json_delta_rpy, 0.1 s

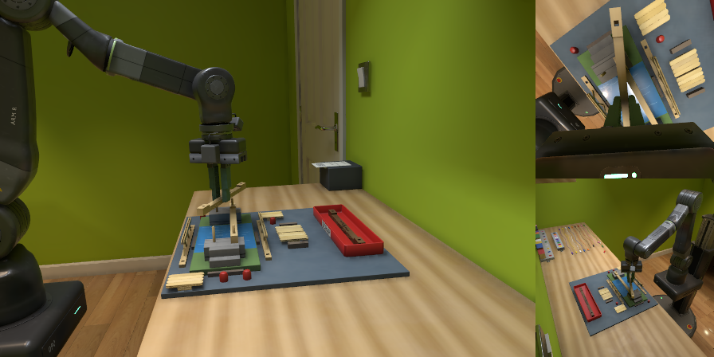R 509 34 948, 0 1 -100, 91 -42 0, 12. Base. Camera 529 -765 1148, 10 97 -21, 99 -11 -4

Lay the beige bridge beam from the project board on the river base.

{"arm": {"position": {"x": -2.6, "y": -8.8, "z": 0.0}, "rotation": {"roll": 0.0, "pitch": 0.0, "yaw": 4.0}, "grip": 0.00}}
